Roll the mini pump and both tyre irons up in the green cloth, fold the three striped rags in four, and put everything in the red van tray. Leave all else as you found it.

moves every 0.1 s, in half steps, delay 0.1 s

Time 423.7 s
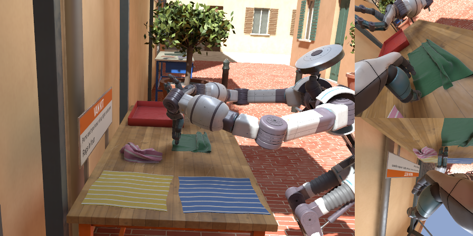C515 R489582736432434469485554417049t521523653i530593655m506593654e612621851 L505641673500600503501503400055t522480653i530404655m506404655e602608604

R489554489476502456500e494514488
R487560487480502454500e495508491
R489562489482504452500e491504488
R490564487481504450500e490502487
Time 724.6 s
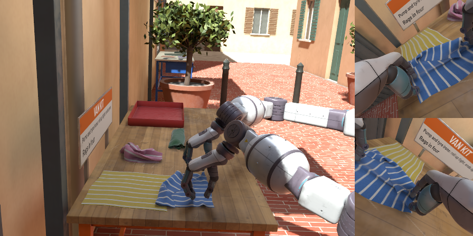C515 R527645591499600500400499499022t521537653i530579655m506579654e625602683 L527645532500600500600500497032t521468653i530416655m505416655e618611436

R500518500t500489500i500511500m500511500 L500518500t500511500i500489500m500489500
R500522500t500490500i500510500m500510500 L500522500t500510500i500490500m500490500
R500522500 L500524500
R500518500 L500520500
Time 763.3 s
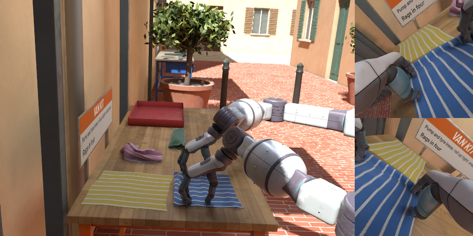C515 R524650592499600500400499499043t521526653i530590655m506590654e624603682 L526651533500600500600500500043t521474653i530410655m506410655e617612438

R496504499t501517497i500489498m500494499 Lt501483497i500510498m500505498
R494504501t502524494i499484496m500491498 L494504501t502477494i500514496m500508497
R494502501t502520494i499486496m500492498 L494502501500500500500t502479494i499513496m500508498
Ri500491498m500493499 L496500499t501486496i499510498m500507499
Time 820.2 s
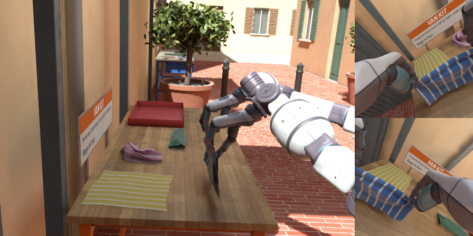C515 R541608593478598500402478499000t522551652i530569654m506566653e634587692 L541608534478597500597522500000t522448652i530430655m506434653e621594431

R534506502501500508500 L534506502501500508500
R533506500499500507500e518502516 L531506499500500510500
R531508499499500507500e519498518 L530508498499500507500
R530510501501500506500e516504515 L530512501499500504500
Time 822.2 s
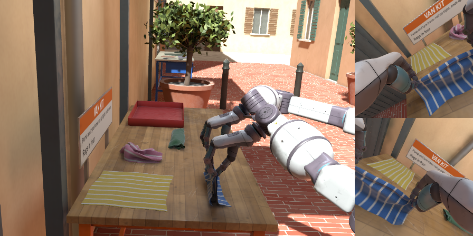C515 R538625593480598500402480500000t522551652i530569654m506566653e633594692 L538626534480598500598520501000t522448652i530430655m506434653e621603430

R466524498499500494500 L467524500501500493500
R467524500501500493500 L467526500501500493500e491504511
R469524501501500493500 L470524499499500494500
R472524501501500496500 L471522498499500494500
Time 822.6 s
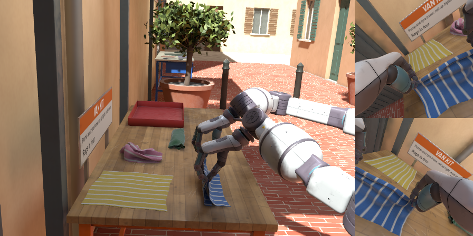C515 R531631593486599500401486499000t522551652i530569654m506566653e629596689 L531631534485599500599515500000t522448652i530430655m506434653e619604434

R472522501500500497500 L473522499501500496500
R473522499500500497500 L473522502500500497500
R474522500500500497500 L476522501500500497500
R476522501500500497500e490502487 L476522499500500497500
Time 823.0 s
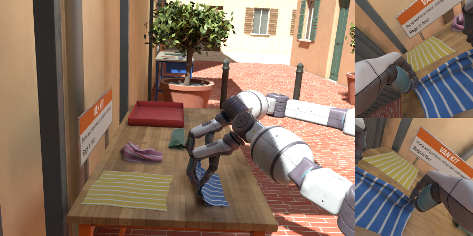C515 R525636593489599500401489499000t522551652i530569654m506566653e627598686 L525636534489599500599511500000t522448652i530430655m506434653e617607437

R477522500500500497500e490500487 L476522499500500497500
R476520499 L477522500501500498500
R477522500500500497500 L477524500501500498500
R477522500 L477520500500500497500
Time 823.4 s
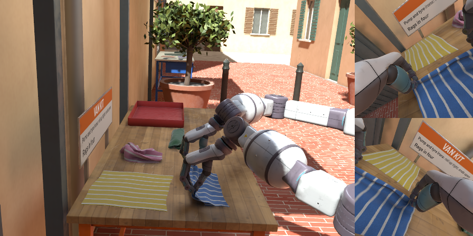C515 R520641593491600500400491499000t522551652i530569654m506566653e624599683 L520641534491600500600509500000t522448652i530430655m506434653e616608439

R479522501500500497500 L479520501500500497500
R480520500 L479520501500500497500
R480518500501500498500 L480520500
R483520499500500497500 L483518499501500498500
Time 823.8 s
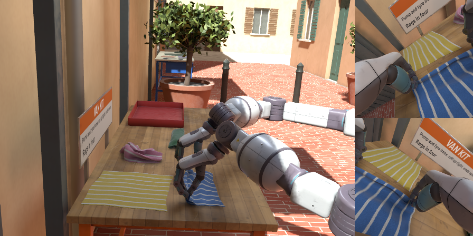C515 R515645593493600500400493499000t522551652i530569654m506566653e622601680 L516645534493600500600507500000t522448652i530430655m506434653e614610442

R486516499 L486516499501500498500
R490510500 L490510500e496496505
R494504501 L496506499500500500500
R500502500 L500500500
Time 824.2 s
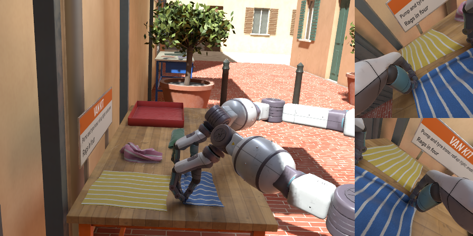C515 R513648593494600499400494499000t522551652i530569654m506566653e621602678 L513648534494600500600506500000t522448652i530430655m506434653e614610443

hold
R500500500501500498500
hold
R500500500
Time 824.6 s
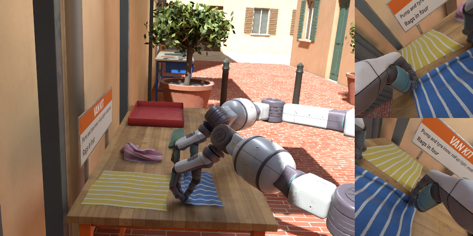C515 R513648593495600500400495499000t522551652i530569654m506566653e621602678 L514648534494600500600506500000t522448652i530430655m506434653e614610443

hold
R502498501
R504492501 L506492499
R510482500e503486505 L511480499
R518468499e507480511 L518468499
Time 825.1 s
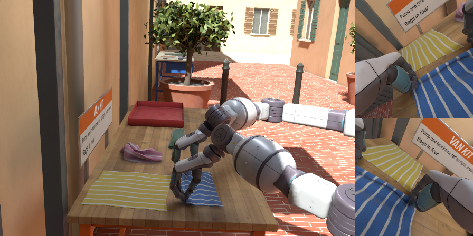C515 R514646593495600500400495499000t522551652i530569654m506566653e621601679 L515646534494600500600506500000t522448652i530430655m506434653e614610442

R523458500e509478512 L523458500
R523456500 L523454500
R520454500 L520454500
R517454501 L517456501
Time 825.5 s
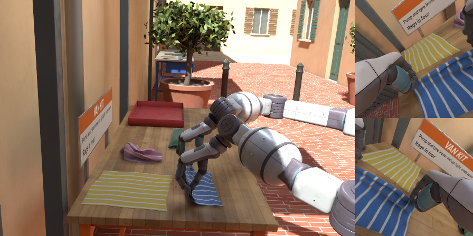C515 R519637593495600500400495499000t522551652i530569654m506566653e623597681 L520637534494600500600506500000t522448652i530430655m506434653e615606441

R513454500 L512454501
R508454499500500500500 L507454501e499472502
R503452500 L504454501e499470502
R502448501500500503500 L503446500500500503500e499472502
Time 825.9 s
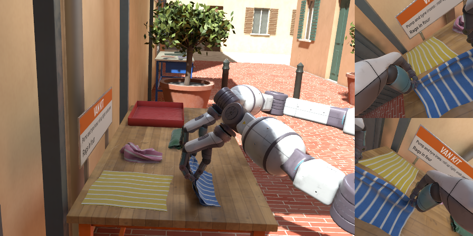C515 R521626593494600500400494499000t522551652i530569654m506566653e623593681 L522626534494600500600506500000t522448652i530430655m506434653e615600441

R502444501499500504500 L503444500499500504500e499474502
R500438500501500506500 L500438500499500504500e498472506
R501440498501500506500 L500438500499500504500e498470506
R501444498501500506500 L500442500501500506500
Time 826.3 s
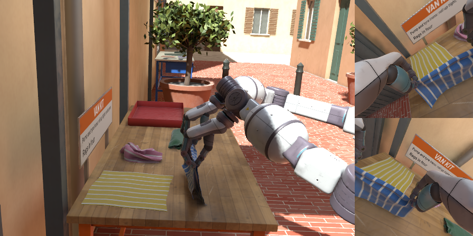C515 R521613593490600500400490499000t522551652i530569654m506566653e624587681 L522613534491600500600509500000t522448652i530430655m506434653e614594441

R502452501499500504500 L503452500501500506500
R500462500499500504500e503480500 L502464501501500506500
R497476500501500506500 L497478500499500504500
R483490499500500503500 L483490499
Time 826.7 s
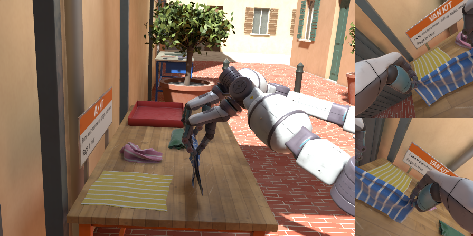C515 R521605593487599500401487499000t522551652i530569654m506566653e624584681 L522605534487599500599513500000t522448652i530430655m506434653e614591441

R466502501500500497500 L466500498500500497500
R449508500 L449508500
R442508500501500496500 L442510500500500497500
R453508498e482496468 L453510498500500497500e487496523
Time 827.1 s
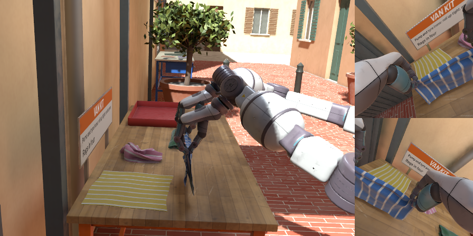C515 R511606593489599500401489499000t522551652i530569654m506566653e620584675 L512606534489599500599511500000t522448652i530430655m506434653e611591447

R468510498500500497500 L470510499500500497500
R480514500 L480514500501500498500
R484520500500500500500 L482518501501500498500
R484526500501502498500 L484526500
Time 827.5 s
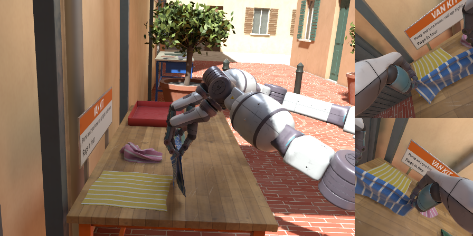C515 R506609593491600500400491499000t522551652i530569654m506566653e617585672 L506609534491600500600509500000t522448652i530430655m506434653e610592450

R487528500500502497500 L489528501498500499500
R496524499 L496524499500500497500
R502520501 L503520500
R509516502501500498500 L510516500
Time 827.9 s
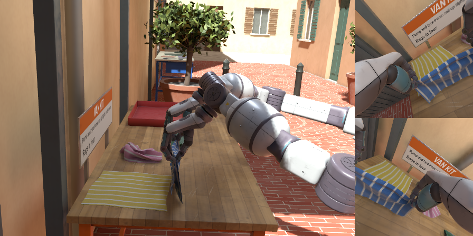C515 R504614593493600500400493500000t522551652i530569654m506566653e617587671 L505614534493600500600507500000t522448652i530430655m506434653e609594451

R516516500 L514516501
R521516499500500497500e510502516 L520516500501500498500
R524518501e512502517 L524516499500500497500e507502485
R527516501 L526516500500500497500e508500483
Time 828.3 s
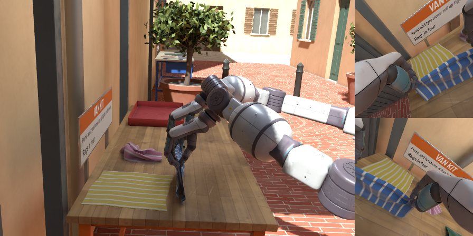C515 R509618593494600500400494500000t522551652i530569654m506566653e618588674 L509618534494600500600506500000t522448652i530430655m506434653e610596448

R528518499 L528516499
R533526500500500497500 L533528500500500497500
R534526499 L533528500
R538530500e517510524 L538530500
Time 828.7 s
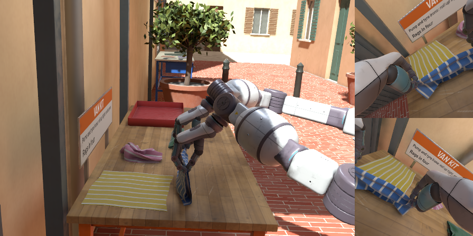C515 R516623593495600500400495500000t522551652i530569654m506566653e621591678 L516623534495600500600505500000t522448652i530430655m506434653e613599444

R542532502500498497500e519508525 L543530501500500497500
R541530499e515506520 L543530501
R540530501500500497500 L538532500
R536528500 L533530500
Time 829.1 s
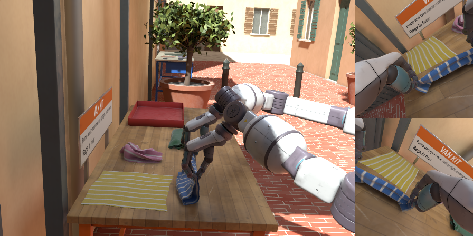C515 R525630593496600500400496499000t522551652i530569654m506566653e625593683 L525630534495600500600505500000t522448652i530430655m506434653e616602439

R533528500 L531526499
R530526501 L530524501
R528524499 L529524502
R526522500 L527524501
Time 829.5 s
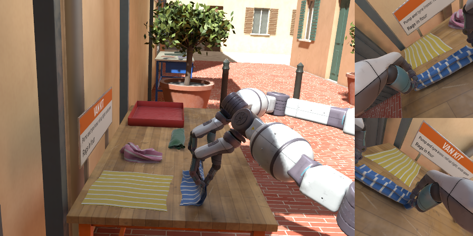C515 R532635593496600500400496499000t522551652i530569654m506566653e628596687 L532636534496600500600504500000t522448652i530430655m506434653e618606436

R527524501 L526522500
R526522500 L526522500
R526520500 L526522500500500497500e507506491
R526520500501500498500 L523520500e508502486
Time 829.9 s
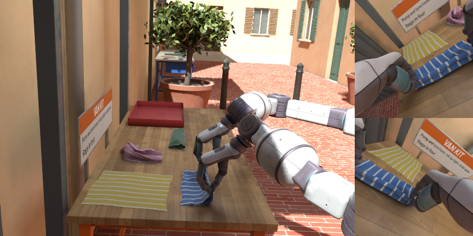C515 R537640593496600500400496499000t522551652i530569654m506566653e630599689 L538641534496600500600504500000t522448652i530430655m506434653e620608433

R523520500e508502509 L523518500
R520520500 L523520500
R518516499 L518518499
R520520500 L517518501
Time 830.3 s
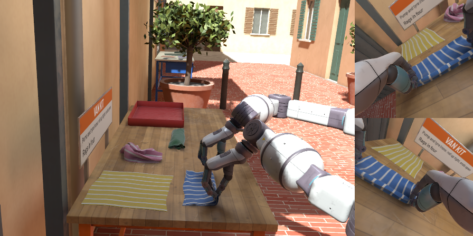C515 R542644593497600500400497499000t522551652i530569654m506566653e632600691 L543645534497600500600503501000t522448652i530430655m506434653e621609431

R517516501 L516516500
R512512501 L513514500
R507508501 L509510502
R503506500
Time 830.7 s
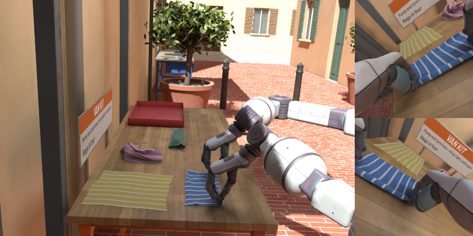C515 R545647593497600500400497499000t522551652i530569654m506566653e633601692 L545648534497600500600503500000t522448652i530430655m506434653e622611430

hold
hold
R500500500
L501500498502500501500
R502500501t501509497i499491497m500499500 Lt501491497i500510497m500501500
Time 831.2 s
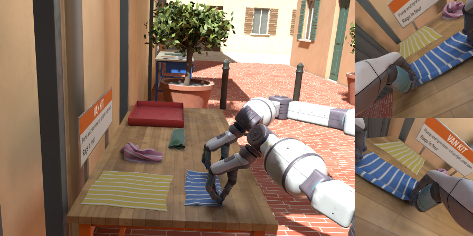C515 R545647593497600500400497499000t522551652i530569654m506566653e633601692 L545648534497600500600503500000t522448652i530430655m506434653e622611430

Rt500500499i500498499m500503501 L501500498t500501500i500504499m500497501
R504502501t499494501i500502500m500506502 L504500501t500507502i500499500m500494502
R507502501m500505501 L507500501
R508500499t500491502i500506501m500506501 L508500499t500509501i500495500m500494501
